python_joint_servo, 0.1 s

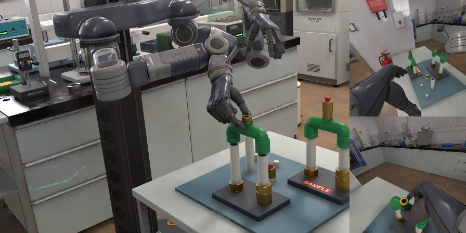R joints 33 88 -85 89 36 -103 149, 623 -235 231, 65 3 -76, 5 -100 -1, 13, tips 15 27 124, 15 64 125, 7 44 63, -10 43 56, -22 42 51. L joints 37 71 -38 109 68 -98 47, 473 98 325, -1 -43 -90, -97 21 -9, 96, tips 15 12 123, 21 -106 124, 4 -106 125, -13 -107 122, -28 -104 102. Torso joints 526. Base. Camera 1196 -1114 629, -64 70 -33, 76 65 -10
right.servo_j([0.572, 1.540, -1.483, 1.562, 0.624, -1.805, 2.602])
right.gripper.move(0.013)
right.move_thumb(0.015, 0.027, 0.124)
right.move_index(0.015, 0.064, 0.125)
right.move_middle(0.007, 0.044, 0.063)
right.move_ring(-0.010, 0.043, 0.056)
right.move_little(-0.022, 0.042, 0.051)
left.servo_j([0.639, 1.243, -0.669, 1.909, 1.192, -1.703, 0.819])
left.gripper.move(0.096)
left.move_thumb(0.015, 0.012, 0.123)
left.move_index(0.021, -0.106, 0.124)
left.move_middle(0.004, -0.106, 0.125)
left.move_ring(-0.013, -0.107, 0.122)
left.move_little(-0.028, -0.104, 0.102)
torso.move(0.526)
base.move(0.000, 0.000, 0.000)

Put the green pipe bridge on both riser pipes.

right.servo_j([0.569, 1.533, -1.494, 1.560, 0.613, -1.810, 2.612])
right.gripper.move(0.000)
right.move_thumb(0.016, 0.037, 0.121)
right.move_index(0.017, 0.054, 0.123)
right.move_middle(0.007, 0.045, 0.063)
right.move_ring(-0.010, 0.042, 0.056)
